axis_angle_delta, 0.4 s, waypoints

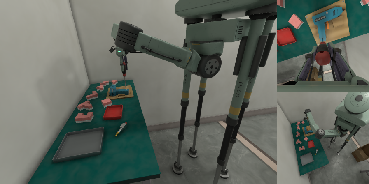R 344 -495 213, 0 -1 -100, -79 -61 1, 32. Base. Camera 828 260 414, -57 -72 -41, -76 65 -7

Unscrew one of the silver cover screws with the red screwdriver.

position: 0.1 0.1 -0.5; rotation: 0.01 0.01 1.00 57.4; gripper: 2.3
base: 0.0 0.0 0.0
